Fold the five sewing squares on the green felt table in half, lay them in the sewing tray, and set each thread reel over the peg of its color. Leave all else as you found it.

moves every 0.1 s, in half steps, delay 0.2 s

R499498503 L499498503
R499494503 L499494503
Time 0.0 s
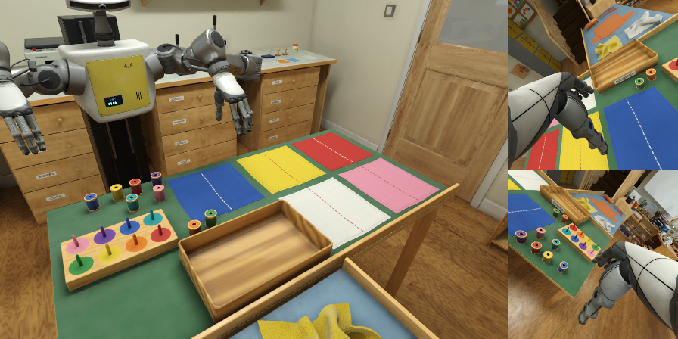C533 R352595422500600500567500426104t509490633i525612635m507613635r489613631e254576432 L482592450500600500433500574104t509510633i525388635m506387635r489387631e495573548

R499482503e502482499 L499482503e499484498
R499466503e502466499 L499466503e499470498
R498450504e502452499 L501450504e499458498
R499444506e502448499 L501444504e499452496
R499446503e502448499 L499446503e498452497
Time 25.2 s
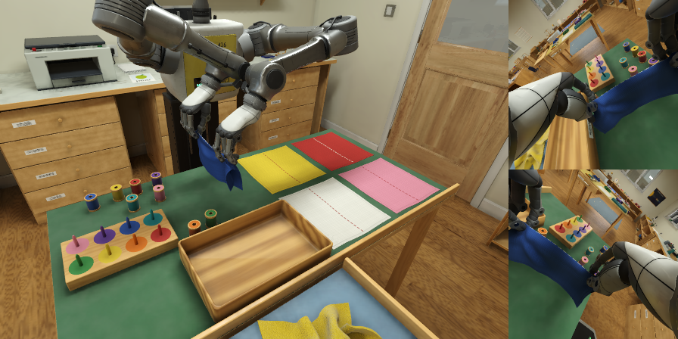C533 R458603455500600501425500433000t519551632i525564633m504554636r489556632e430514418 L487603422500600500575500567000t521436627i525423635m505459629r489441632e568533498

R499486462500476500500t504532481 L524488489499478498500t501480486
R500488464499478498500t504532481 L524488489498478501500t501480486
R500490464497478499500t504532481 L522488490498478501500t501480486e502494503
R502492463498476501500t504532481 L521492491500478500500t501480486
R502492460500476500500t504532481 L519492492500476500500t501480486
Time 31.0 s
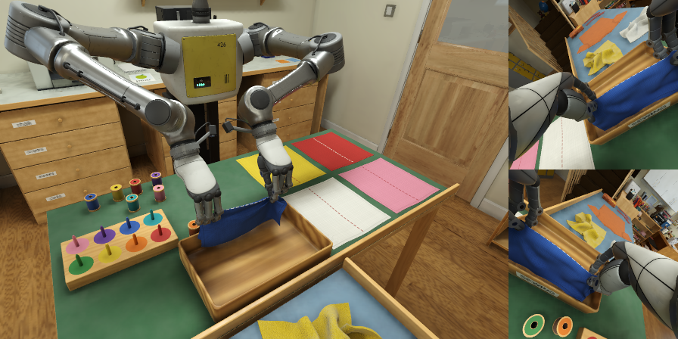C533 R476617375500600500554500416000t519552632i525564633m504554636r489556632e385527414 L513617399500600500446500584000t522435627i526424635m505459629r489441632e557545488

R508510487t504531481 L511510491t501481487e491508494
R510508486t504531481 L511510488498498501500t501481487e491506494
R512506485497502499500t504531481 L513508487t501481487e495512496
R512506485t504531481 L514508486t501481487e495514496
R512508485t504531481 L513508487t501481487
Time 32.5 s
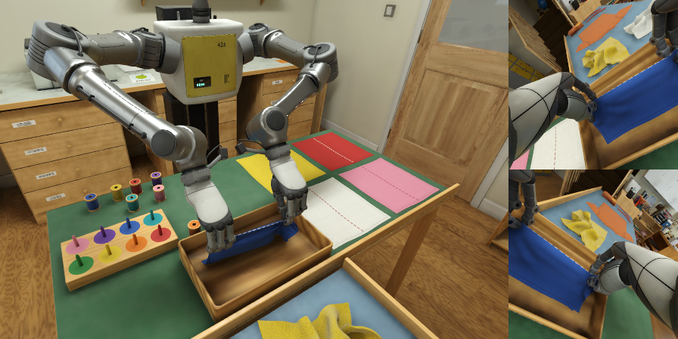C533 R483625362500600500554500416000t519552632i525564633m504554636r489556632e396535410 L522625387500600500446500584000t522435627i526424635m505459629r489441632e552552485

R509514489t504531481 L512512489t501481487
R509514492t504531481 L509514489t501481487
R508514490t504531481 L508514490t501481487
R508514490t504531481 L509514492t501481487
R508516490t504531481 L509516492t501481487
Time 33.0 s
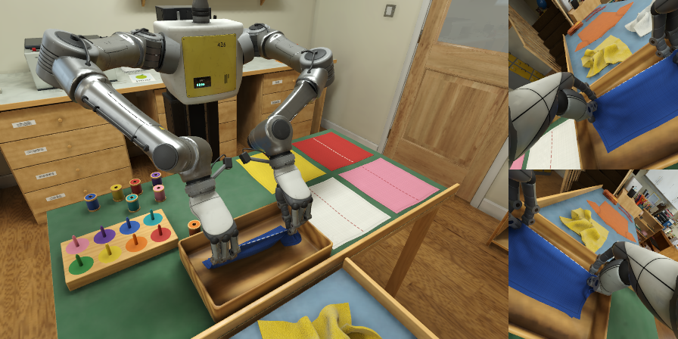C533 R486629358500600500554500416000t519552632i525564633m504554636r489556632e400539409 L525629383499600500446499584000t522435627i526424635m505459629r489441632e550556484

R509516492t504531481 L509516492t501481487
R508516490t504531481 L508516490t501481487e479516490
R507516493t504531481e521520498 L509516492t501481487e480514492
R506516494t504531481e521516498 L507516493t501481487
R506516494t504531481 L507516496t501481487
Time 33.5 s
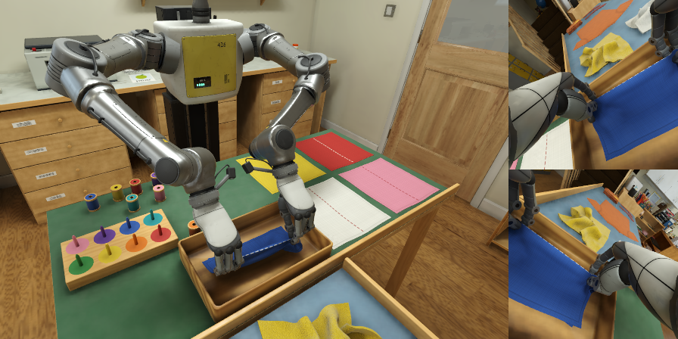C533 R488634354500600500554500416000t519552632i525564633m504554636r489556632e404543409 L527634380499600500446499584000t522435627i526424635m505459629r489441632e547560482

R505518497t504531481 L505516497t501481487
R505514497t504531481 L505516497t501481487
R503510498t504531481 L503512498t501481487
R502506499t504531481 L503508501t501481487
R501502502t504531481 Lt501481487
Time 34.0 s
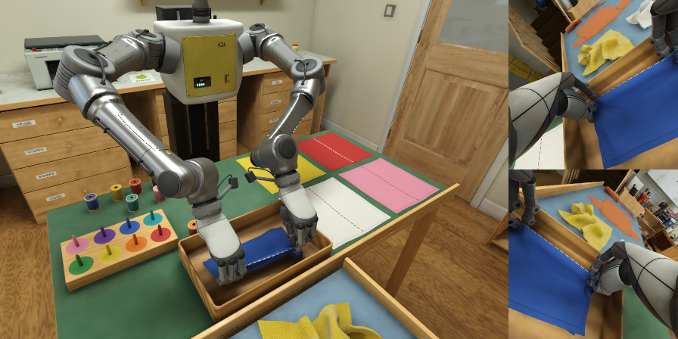C533 R490639352500600500554500416000t519552632i525564633m504554636r489556632e407547408 L528639377500600500446500584000t522435627i526424635m505459629r489441632e544563481

Rt504531481 Lt501481487
Rt504531481 Lt501481487
Rt504531481 Lt501481487
Rt504531481 Lt501481487
Rt504531481 Lt501481487
Rt504531481 Lt501481487
Rt504531481 Lt501481487
Rt504531481 Lt501481487
R501496504t504531481 Lt501481487
Rt504531481 Lt501481487
Rt504531481 Lt501481487
Rt504531481 Lt501481487
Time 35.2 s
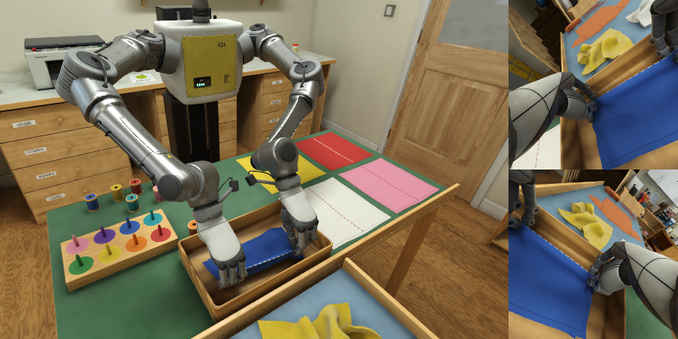C533 R490640352500600500554500416000t519552632i525564633m504554636r489556632e408548408 L528640377500600500446500584000t522435627i526424635m505459629r489441632e543564481

Rt504531481 Lt501481487
Rt503529483i498486495m501486493r500501500 Lt501483489i497521494m500499501r500499500
Rt500513492i499493498m501496496r500505500 Lt498500498i497516496m500490503r500495500
Rt497489500i500503501m502512499r500508499 Lt495524505i498508499m501477506r500491500
Rt496478502i500508502m501515499r500512500 Lt494532507i499503501m501472507r500488500
Rt495474504i500508502m501517500r500510500 Lt494535506i500500501m501482503r500491500
Rt497483502m500511500r500509500 Lt496521503m501488501
Rt499495500i500502500m500504500r500505500 L501496504t499507501
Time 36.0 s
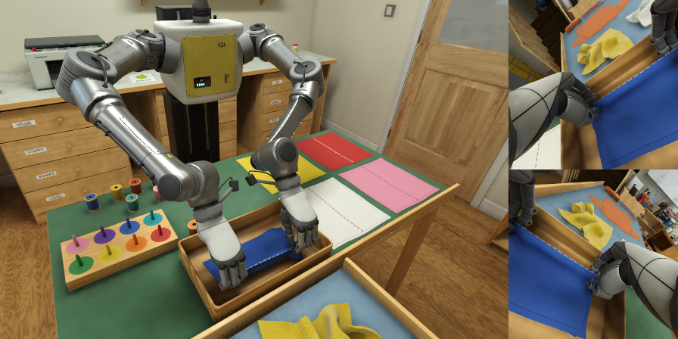C533 R490640352500600500554500416006t518543632i525567634m506564635r489564631e408548408 L529640377500600500446500584003t518454631i525430635m506439635r489432632e543564481

Rt500501500 Lm500497500
Lt500498500
hold
hold
Ri500499500
hold
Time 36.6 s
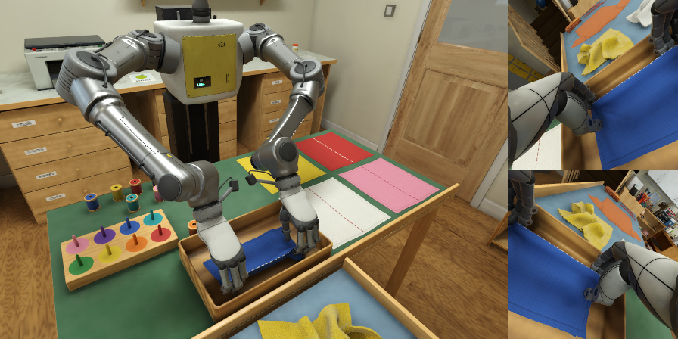C533 R490640352500600500554500416028t515529634i525572635m506573635r489573631e408548408 L529640377500600500446500584028t515472634i525428636m507428635r489427632e543564481

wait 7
R499496506t500497500i500504500m500503500r500503500 Lt500502500i500497500m500497500r500497500
Rt499493500i500507500m500506500r500507500 L501496504499502498500t499505500i500494500m500494500r500494500
R498494504t498491500i500510500m500509500r500510500 L501494504t499508500i500491500m500491500r500491500
R498492501t498490499i500510500m500511500r500511500 L502492503t498510500i500490500m500490500r500490500
R500490500i500508500 L502492503t499509500i500492500m500492500r500492500
R500490500t499495500i500504500 L504490502m500495500
R500490500 L504488502
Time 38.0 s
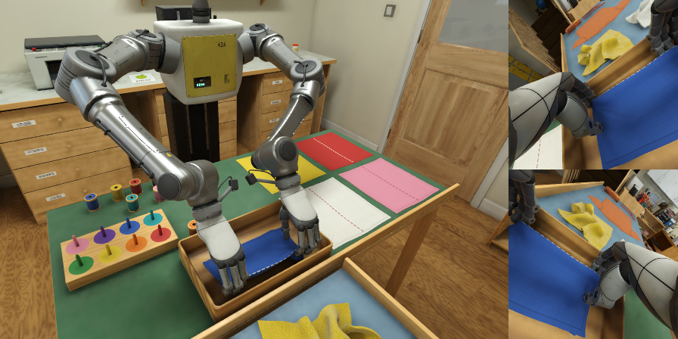C533 R490640352500600500554500416047t513520634i525583635m506582635r489583631e407547408 L529640377500600500446501584045t514480634i525418636m507418635r489418632e544564481

R499488498 L504488502
R501486497 L504488499
R502486496 L506486498i500499500
R504484495 L506484498
R504480495 L506482498
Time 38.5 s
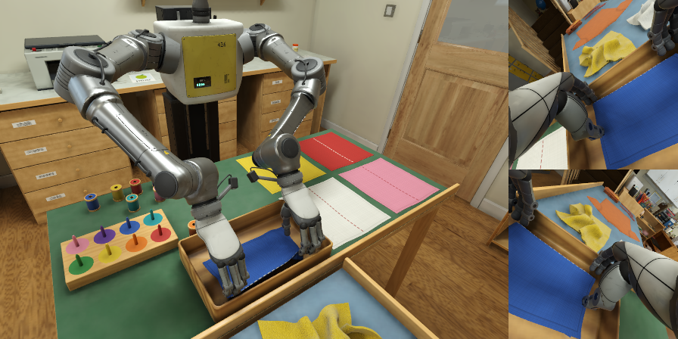C533 R490637350500600500554500416056t513515634i525586635m506587635r489587631e407547408 L530637376500600500446501584055t513485634i525414636m507413636r489413632e544562481

R504478495 L508480497
R503476493 L508476497
R504472495 L506472498
R503468498 L504468499
R503460501 L503462501
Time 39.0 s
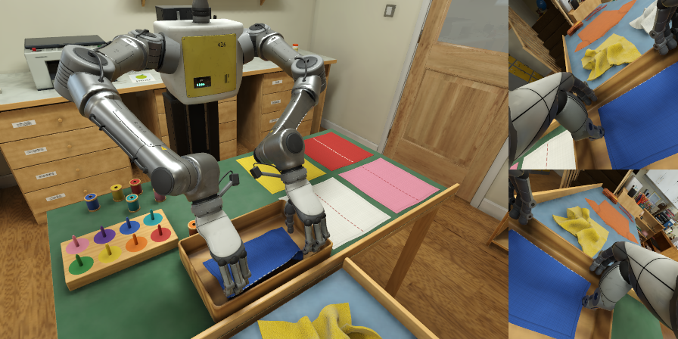C533 R490633348500600500554500416056t513515634i525586635m506587635r489587631e407546409 L532633375500600500446501584056t513485634i525413636m507414635r489413632e544561481

R499456503 L502456503e496474493
R497452509 L498452508
R496450515 L493450514
R490450521 L487452521
R487456523 L488456525
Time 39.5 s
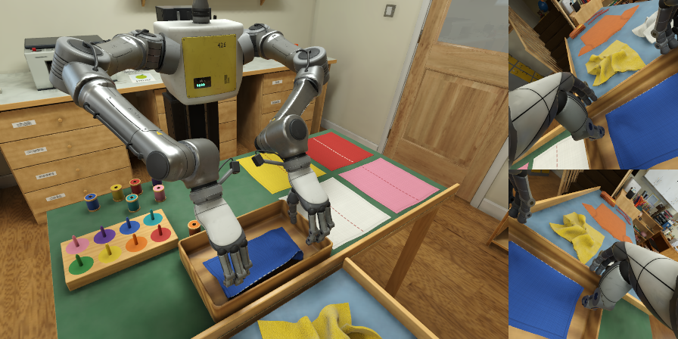C533 R491623348500600500554500416056t513515634i525586635m506587635r489587631e405541409 L532623374501600499446501584056t513485634i525413636m507414635r489413632e545554481

R487466523 L488466525
R490476521 L489474519
R494486513 L494486513
hold
hold
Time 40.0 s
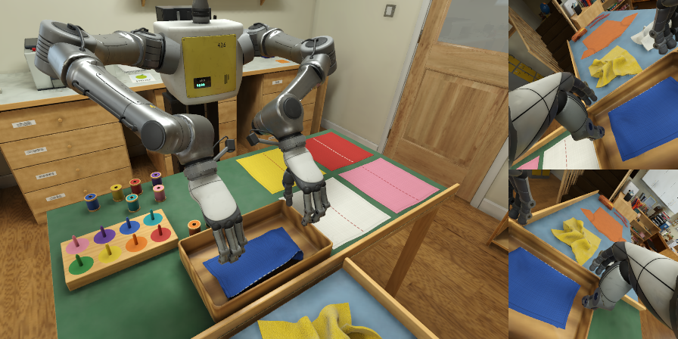C533 R488614353500600499554499416056t513515634i525586635m506587635r489587631e399534410 L529614379501600499446501584056t513485634i525413636m507414635r489413632e550547484

hold
hold
hold
L498502501t501496500i500504500m500504500r500504500
L498506497499500498500t501493500i500507500m500507500r500507500
L496512493496500498500t502490500i500510500m500510500r500510500
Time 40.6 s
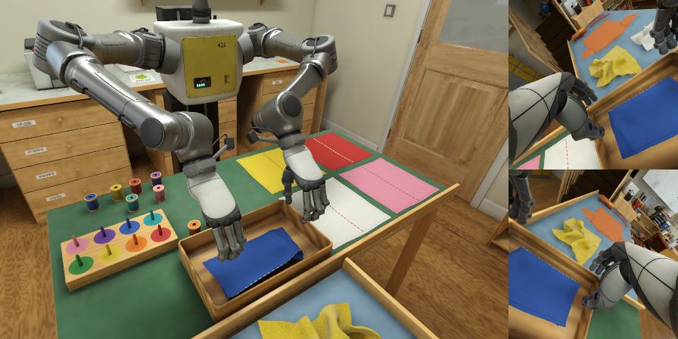C533 R487613353500600500554500416056t513515634i525586635m506587635r489587631e399534410 L529613380500600500446501584056t513485634i525413636m507414635r489413632e550546484

L493514490495500496500t502490500i500506500m500505500r500506500
L491520489493500497500t501496500i500506500m500505500r500506500
L489522488493500497500t501497500m500504500
L491522487493498497500t500493498i499507498m500504499
L488522486492500496500t500499500i500501500m500501500e471522486
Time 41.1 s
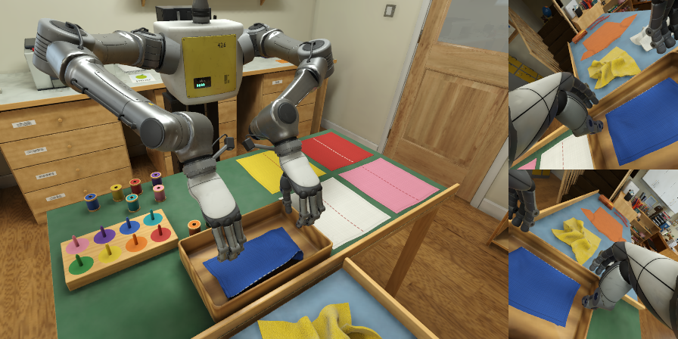C533 R487613353500600500554500416056t513515634i525586635m506587635r489587631e399534410 L527617377502600497446504584034t515474634i525424636m507423635r489424632e547550482

L488524486492500496500
L491522487492500496500t500502501
L492524488
L493526490496500498500
L494528494496500498500
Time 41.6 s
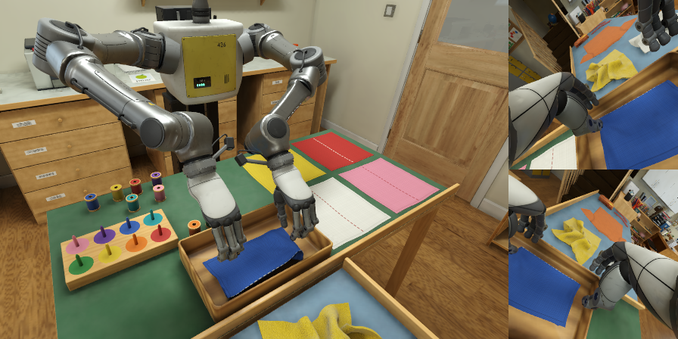C533 R487613353500600500554500416056t513515634i525586635m506587635r489587631e399533410 L524624372506599491446511584030t515473634i525426636m507426635r489426632e542555480

L495530496496500498500
L499528498
L498530501
L499530503
L498530501
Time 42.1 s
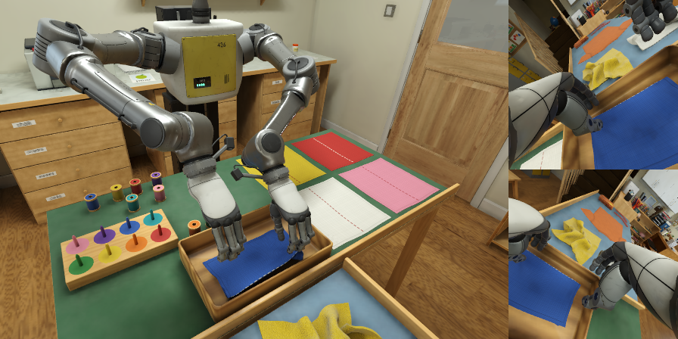C533 R487613353500600500554500416056t513515634i525586635m506587635r489587631e399533410 L523631369507599489446513583030t515472634i525426636m507426635r489426632e537562479

L500526500
L499522503
L499516503e482514498
L499512503
hold
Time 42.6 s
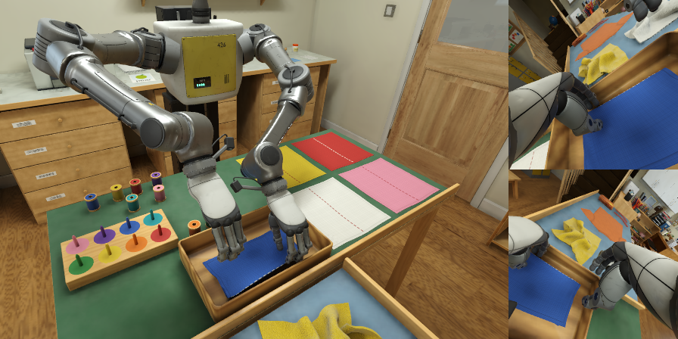C533 R487613353500600500554500416056t513515634i525586635m506587635r489587631e399533410 L523639369508599489446513583030t515472634i525426636m507426635r489426632e534568478

hold
hold
hold
L501498504501500502500
L499498506505500504500
L497498507506500506500
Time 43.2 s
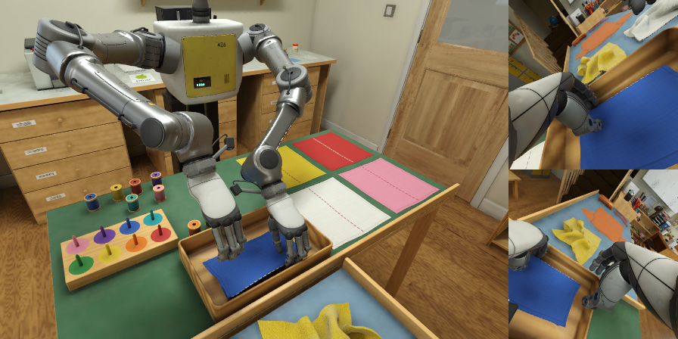C533 R487613353500600500554500416056t513515634i525586635m506587635r489587631e399533410 L523641368508599489446514583029t515472634i525426636m507426635r489426632e533569478

L496498505506500506500
L499498506508500504500
L497498507508500504500
L497498507508500504500
L498498504505500504500
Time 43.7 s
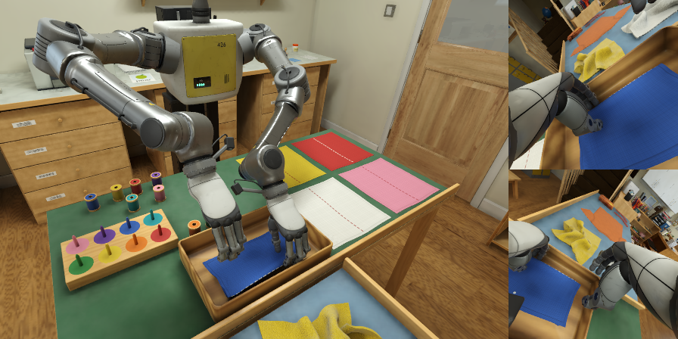C533 R487613353500600500554500416056t513515634i525586635m506587635r489587631e399533410 L522641369503600495446505584029t515472634i525426636m507426635r489426632e531569478

hold
L501498504501500502500
hold
hold
hold
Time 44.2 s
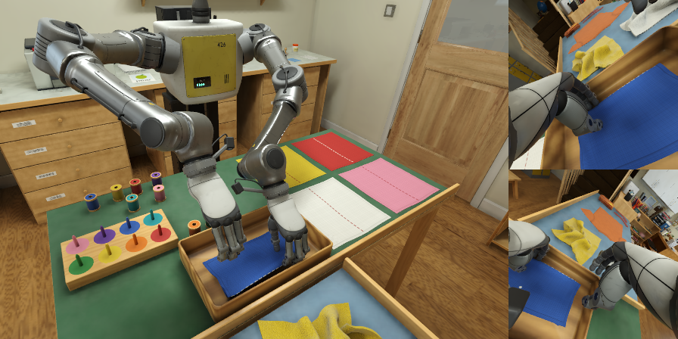C533 R487613353500600500554500416056t513515634i525586635m506587635r489587631e399533410 L521641369501600498446503584029t515472634i525426636m506427635r489426632e529569477

L501500504
hold
L501502504m500499500
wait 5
Lm501498500
hold
hold
hold
L501502504m500498500
hold
hold
hold
L500502507
hold
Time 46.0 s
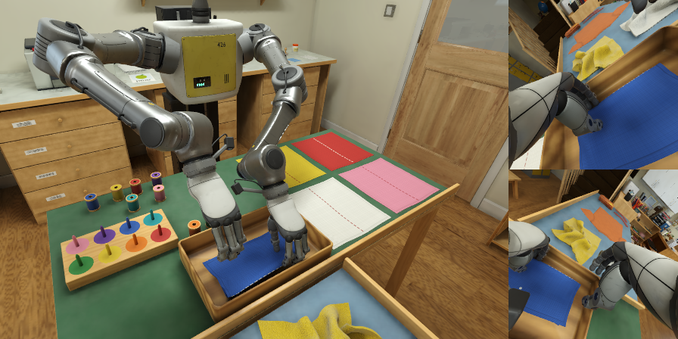C533 R487613353500600500554500416056t513515634i525586635m506587635r489587631e399533410 L521641369501600497446503584030t515472634i525426636m506426635r489426632e529569477

L498500508504502502500m500499501
L498498508
L499498510
L498496511503500501500m500501500
L497496509
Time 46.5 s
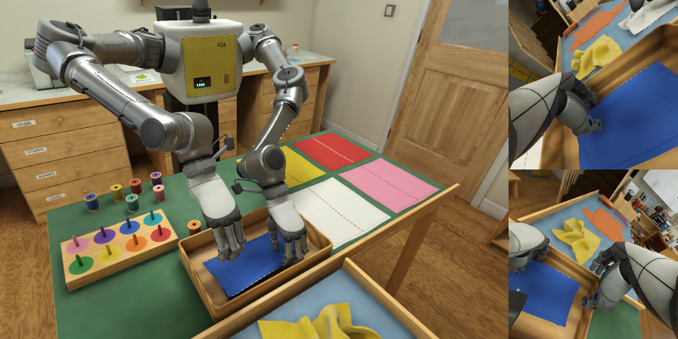C533 R487613353500600500554500416056t513515634i525586635m506587635r489587631e399533410 L521642370501600499446501584030t515472634i525426636m506425636r489426632e530569477

hold
L499498506
hold
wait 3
L499500506
L499502506
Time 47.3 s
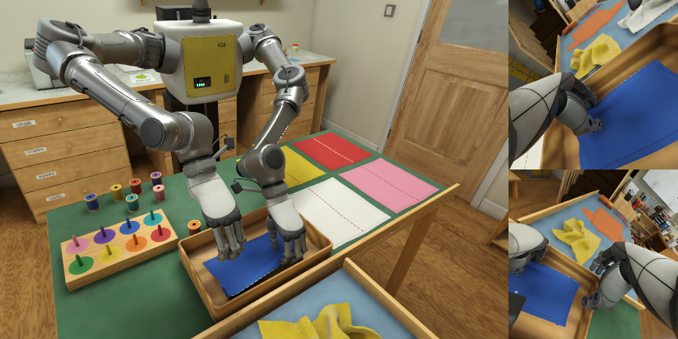C533 R487613353500600500554500416056t513515634i525586635m506587635r489587631e399533410 L520642371500600500446500584030t515472634i525426636m506426636r489426632e530568477

L501504504
L501502504
L501502504
L501502504
L501504504
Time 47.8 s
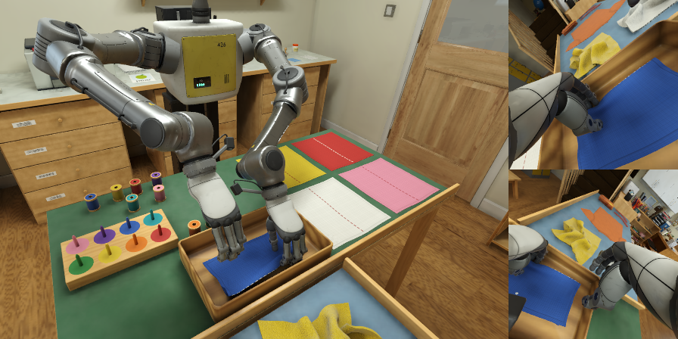C533 R487613353500600500554500416056t513515634i525586635m506587635r489587631e399533410 L520643371500600500446500584030t515472634i525426636m506426636r489426632e530569477

L502504506
L502504506
hold
Lt500501500
hold
hold
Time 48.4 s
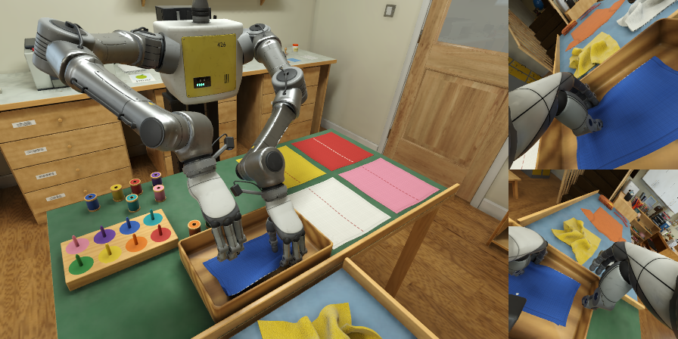C533 R487613353500600500554500416056t513515634i525586635m506587635r489587631e399533410 L520644371500600500446500584030t515472634i525426636m506426636r489426632e529570477

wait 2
Lt500498500i500504499m500504499r500504500
Lt501496500i500506499m500506499r500506500
Li500506500m500506500r500506500
L501504504t501495500m500505500r500506500
Lt501495500i500504500m500505500r500506499
L501502504t500499500i500506500m500505500r500506499
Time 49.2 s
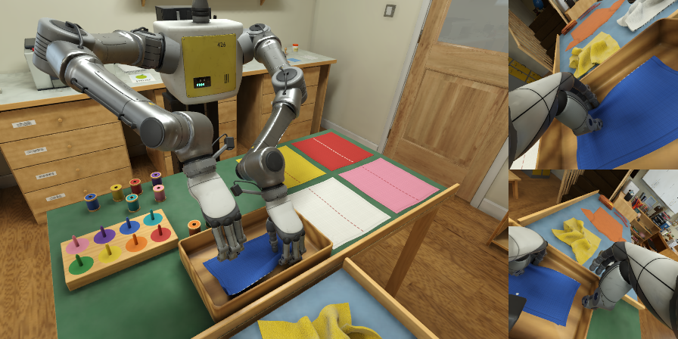C533 R487613353500600500554500416056t513515634i525586635m506587635r489587631e399533410 L520644371500600500446500584023t515471634i525432635m506432635r489432632e529570477

Lm500505500r500506500
Li500505500m500505500r500505500
Li500506500m500505500r500505500
Li500506500m500505500r500506500
Li500506500m500505500r500506500
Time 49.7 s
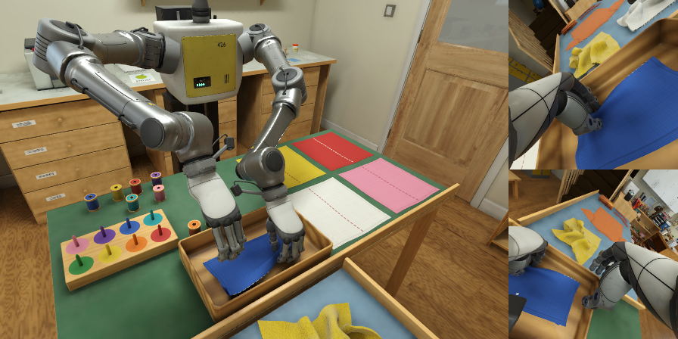C533 R487613353500600500554500416056t513515634i525586635m506587635r489587631e399533410 L520644371500600500446500584016t515471635i525439636m506439635r489440632e529570477

Li499507499m500506500r500506500
L501504504m500506500
Lt501491498i499505498m500502498
Lt503474493i497512495m499506496
Lt505460485i495519491m499510494r500501499
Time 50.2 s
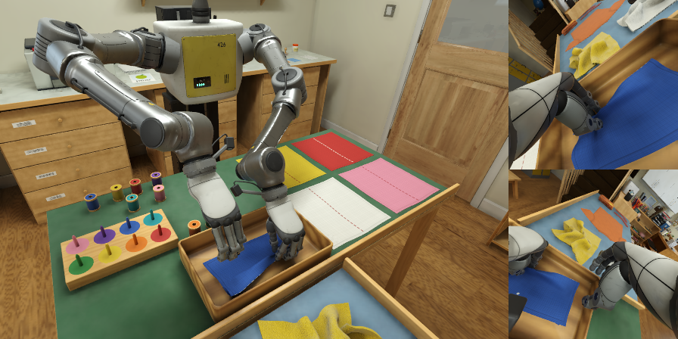C533 R487613353500600500554500416056t513515634i525586635m506587635r489587631e399533410 L520644371500600500446500584009t515472635i525447635m507446636r489448632e529570477

Lt505459480i494522488m499512493
L500502507t505461481i493522488m499513493
Lt505462481i493523488m499514493
Lt505462481m498515493
Lt505461480m498516492
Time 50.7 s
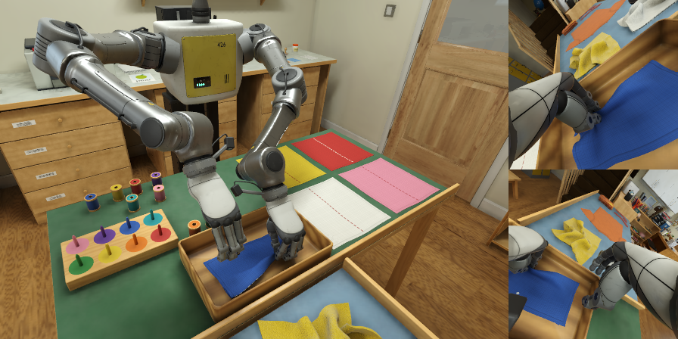C533 R487613353500600500554500416056t513515634i525586635m506587635r489587631e399533410 L520644371501600500446501584000t517462633i525448635m508445636r489448631e529570477

Lt505461480
Lt505461480
Lt505461480
Lt505461480
Lt505461480
Lt505461480
Lt505461480
Lt505461480
L501498504t505461480
L500498507t505461480
L498498508t505461480
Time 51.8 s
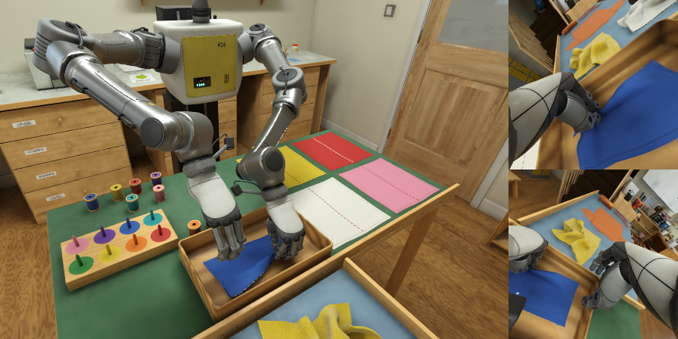C533 R487613353500600500554500416056t513515634i525586635m506587635r489587631e399533410 L520644371501600499446501584000t517461633i525449635m506448636r489449631e529570477

L498494511t505461480
L495488511t505461480
L497482509t505462480
L498478508t505462480
L497476509501500502500t505462480
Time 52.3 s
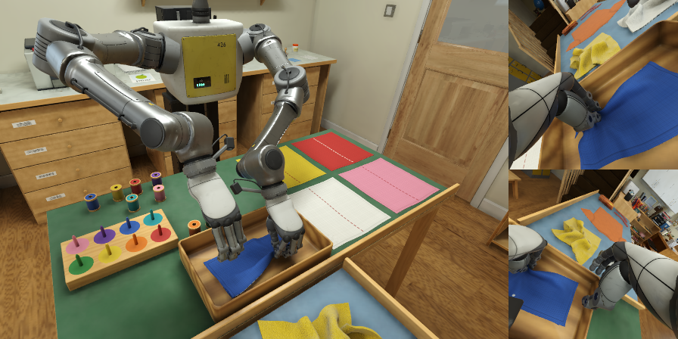C533 R487613353500600500554500416056t513515634i525586635m506587635r489587631e399533410 L520643372500600500446501584000t517460633i526448635m506448636r489449631e531569478

L497476509t505462480
L497478509t505462480
L497478509t505462480
L495478511t505462480
L495478511t505462480
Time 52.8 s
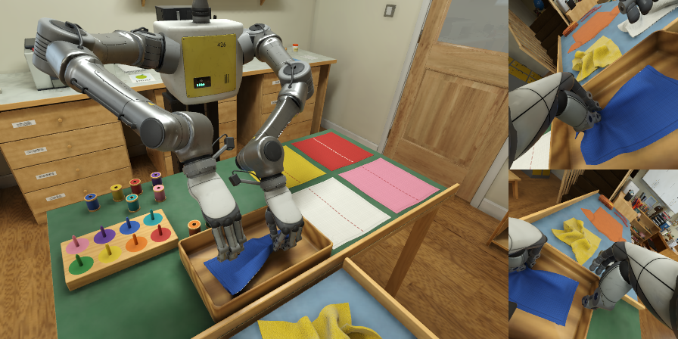C533 R487613353500600500554500416056t513515634i525586635m506587635r489587631e399533410 L519637373500600500446500584000t517460633i526448635m506448636r489449631e534565478

L495478511t505462480
L495480511t505462480
L497482509t505462480
L497484509t505462480
L497488507t505462480
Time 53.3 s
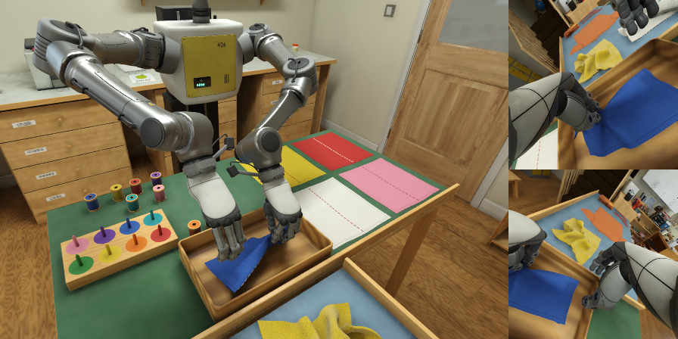C533 R487613353500600500554500416056t513515634i525586635m506587635r489587631e399533410 L517632375500600500446500584000t517460633i526448635m506448636r489449631e538561479

L497492507t505462480
Lt505462480
Lt505462480
Lt505462480
Lt505462480
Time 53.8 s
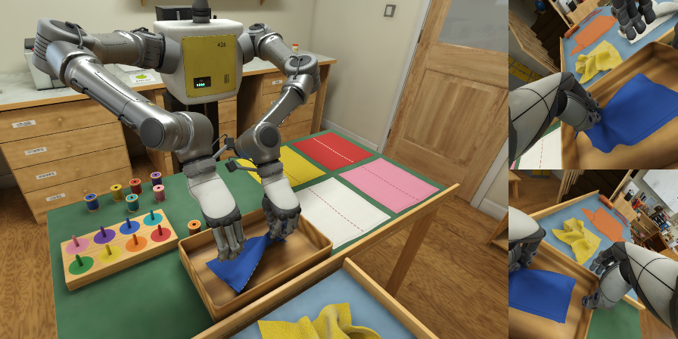C533 R487613353500600500554500416056t513515634i525586635m506587635r489587631e399533410 L517630375500600500446500584000t517460633i526448635m506448636r489449631e538560479

Lt505462480
Lt505462480
Lt505462480
Lt505462480
Lt505462480
L501500502t505462480
L503504501t505462480
L504508499500498500500t505462480
L504510499t505462480e483506497
L504512499t505462480
L507514500t505462480
L507516500t505462480
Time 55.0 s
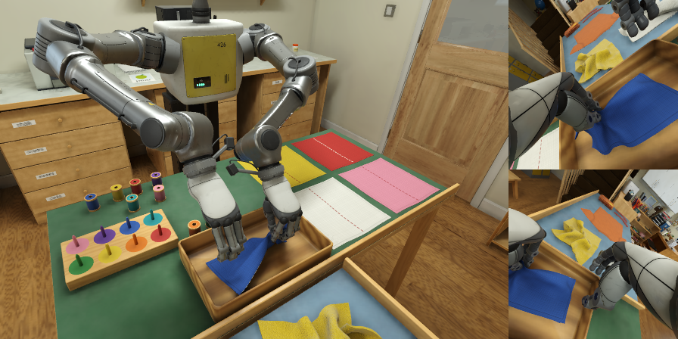C533 R487613353500600500554500416056t513515634i525586635m506587635r489587631e399533410 L517632375500600500446499584000t517460633i526448635m506448636r489449631e537561478

L507516500t505462480
L506514501t505462480
L504514502t505462480
L504516502t505462480
L504516502t505462480
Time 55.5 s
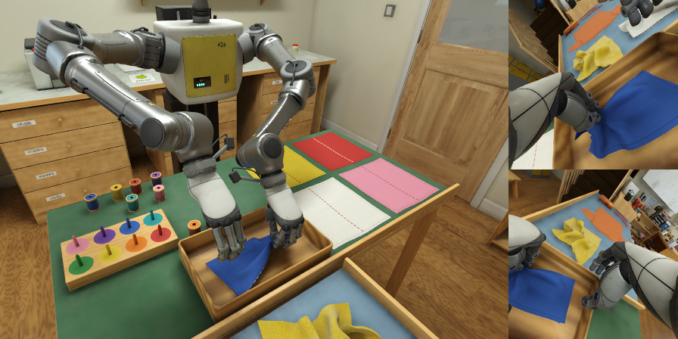C533 R487613353500600500554500416056t513515634i525586635m506587635r489587631e399533410 L519637374500600501446499584000t517460633i526448635m506448636r489449631e535564478

L505514504t505462480
L505510504t505462480
L502508503t505462480
L502504503t505462480
Lt505462480
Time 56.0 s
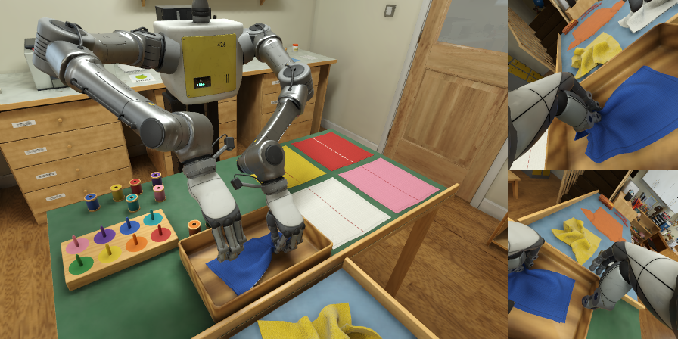C533 R487613353500600500554500416056t513515634i525586635m506587635r489587631e399533410 L520641373500600500446499584000t517460633i526448635m506448636r489449631e534567478

Lt505462480
Lt505462480
Lt505462480
Lt504464482i493521489m500511493r500499500
Lt502480491i497507496m501499497r500491501
Lt499503499i500486500m501486500r500480501
Lt497516501i500479501m501480501r500478501
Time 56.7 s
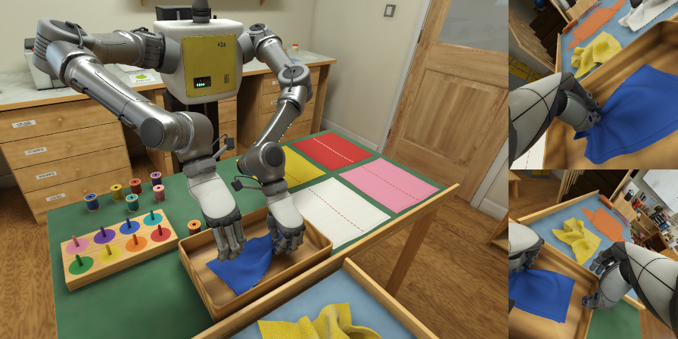C533 R487613353500600500554500416056t513515634i525586635m506587635r489587631e399533410 L520642373500600500446500584000t517460633i526448635m504449635r489448631e534568478

Lt496520502i499479500m501483500r500485499
Lt497514502i499486500m501486500r500492499
Li499495499m500493500
Lt500500501i500499500
Lt500499500
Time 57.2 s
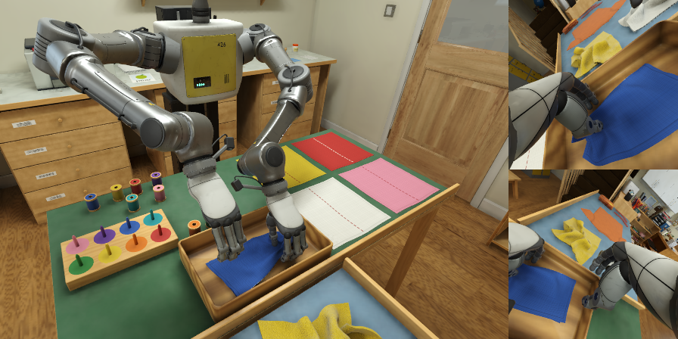C533 R487613353500600500554500416056t513515634i525586635m506587635r489587631e399533410 L520642373500600500446500584036t514476634i525423635m507425635r489424631e534568478

hold
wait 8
L501492504
L501486504
L502478503
L503472505
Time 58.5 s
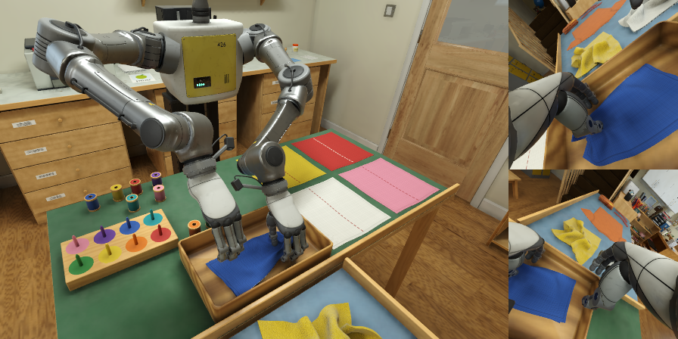C533 R487613353500600500554500416056t513515634i525586635m506587635r489587631e399533410 L520641373500600500446500584036t514475634i525423636m506423635r489423631e534568478

L503464505
L504460507
L507462510e510476501
L512464511499500498500e513474501
L513464513
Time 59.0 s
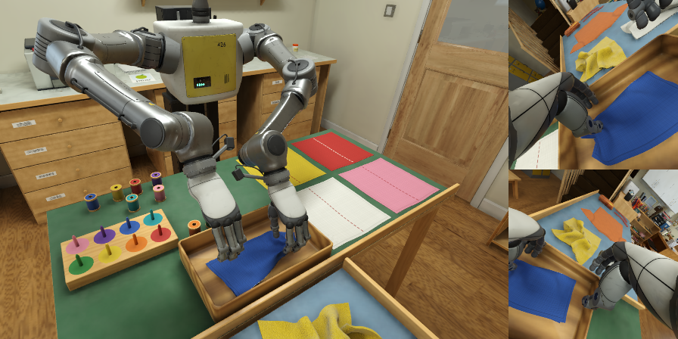C533 R487613353500600500554500416056t513515634i525586635m506587635r489587631e399533410 L521634374500600500446500584036t514475634i525423636m506423635r489423631e537563479

L516464516
L514464517
L517466518
L516468516
L516466516
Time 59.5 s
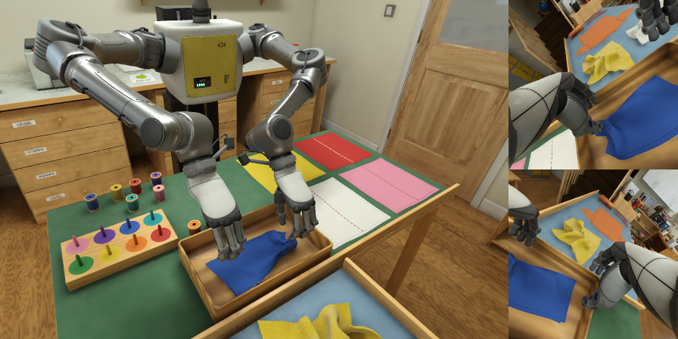C533 R487613353500600500554500416056t513515634i525586635m506587635r489587631e399533410 L525625377501600499446501584036t514475634i525423636m506423635r489423631e544556481

L516468516
L512474514
L509480511
L506484508
L504490507
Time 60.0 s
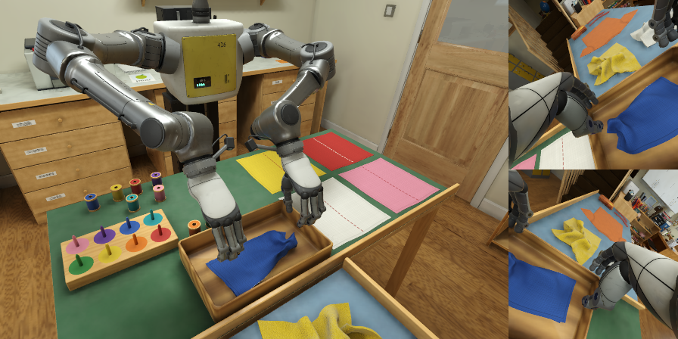C533 R487613353500600500554500416056t513515634i525586635m506587635r489587631e399533410 L529617380501600500446501584036t514475634i525423636m506423635r489423631e550550484

hold
hold
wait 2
L501502504500498500500t500498500i500502500m500502500r500502500
L502506503500494500500t500497500m500501500r500503500
L502512503500492500500t501487497i499507498m500503499
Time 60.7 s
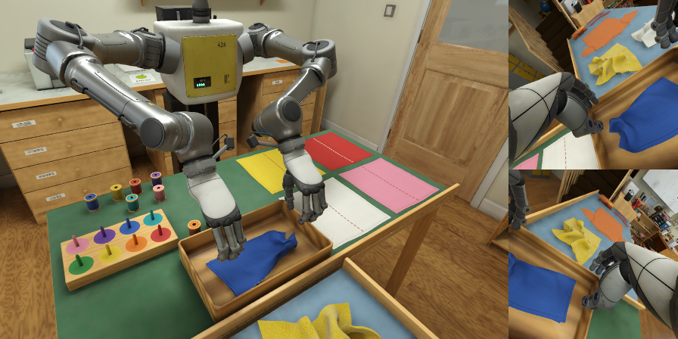C533 R487613353500600500554500416056t513515634i525586635m506587635r489587631e399533410 L529616380501600500445500584035t514475634i525423636m506423635r489423631e551550484

L501516504500488500500t500499500i500502500m500502500
L502520506498486501500t500493498i500504499m500503499e484514491
L502522506498484501500t499505501i501498501m500501501
L503524505500484500500
L502524506500482500500
